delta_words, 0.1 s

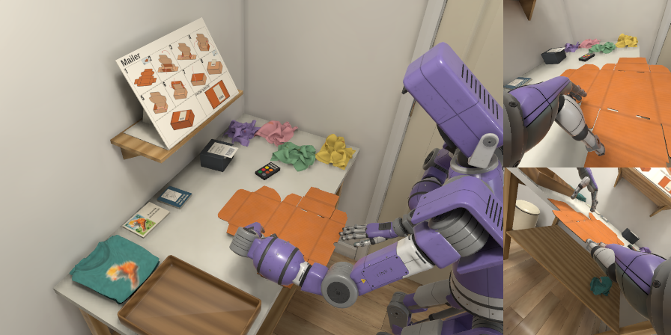R 424 1109 883, -16 99 5, -95 -17 28, 29, tips 55 104 74, 27 143 97, 5 153 102, -18 145 98. L 51 1040 845, 38 92 12, 19 5 -98, 96, tips 15 12 123, 21 -106 124, 3 -106 126, -12 -107 122. Base. Camera 1875, 0 64 77, 100 -1 0

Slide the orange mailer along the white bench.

R left 6 up 1 near 3 open 1t500500499i500500500m500500500r500499501 L left 5 up 3 tipnear 1 ccw 6 tipright 7t500500500i500501500m500500500 B500500500
